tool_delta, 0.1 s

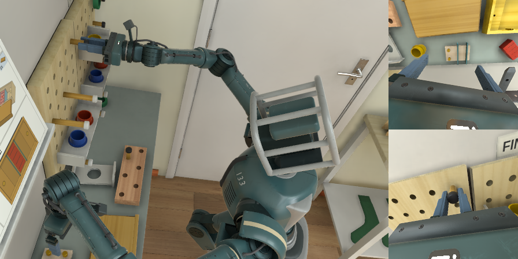R -225 650 925, -100 -1 2, 2 0 100, 22. L -167 890 430, 0 100 0, -28 0 -96, 110. Base. Camera 1133, 13 72 68, 98 -18 0

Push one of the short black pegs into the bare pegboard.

R497500510500500500479 L499500501500500500500 B500500500
